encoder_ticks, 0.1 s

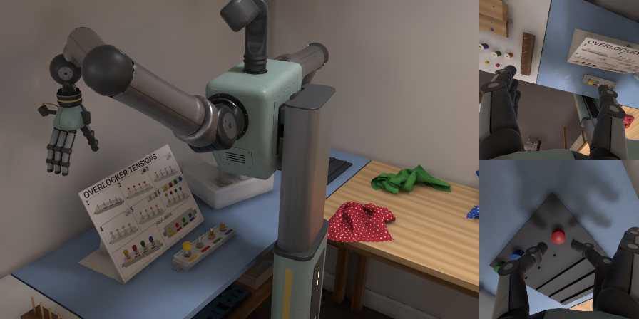R joints 69 98 -121 57 -44 28 -158, 140 -821 56, 1 -1 -100, -78 -62 0, 37, tips 0 -28 144, 23 101 131, 0 27 146, -23 99 132. L joints 162 53 -141 122 -83 37 -128, 409 338 429, 0 0 -100, 0 -100 0, 126, tips 0 76 145, 23 -74 147, 0 -74 147, -23 -74 147. Torso joints 814. Base. Camera -489 1365 1047, 35 -83 -43, -92 -40 2
2831,3163,676,2699,1549,2362,249,37,0,-28,144,23,101,131,0,27,146,-23,99,132,3889,2653,439,3431,1106,2473,595,126,0,76,145,23,-74,147,0,-74,147,-23,-74,147,814,0,0,2048

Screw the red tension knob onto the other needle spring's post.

2824,3147,652,2687,1578,2378,258,38,0,-28,144,23,104,128,0,27,146,-23,103,128,3889,2653,439,3430,1107,2473,595,126,0,76,145,23,-74,147,0,-74,147,-23,-74,147,814,0,0,2048
